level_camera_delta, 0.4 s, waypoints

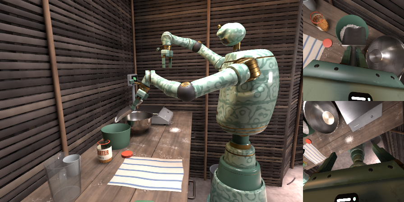R 120 -11 1366, 0 100 0, 48 0 88, 110. L -120 225 1040, -53 85 2, 0 -2 100, 18. Camera 463, -1 18 98, 100 4 0

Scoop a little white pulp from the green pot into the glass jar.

R500500499500499500500 L490502496500497500483
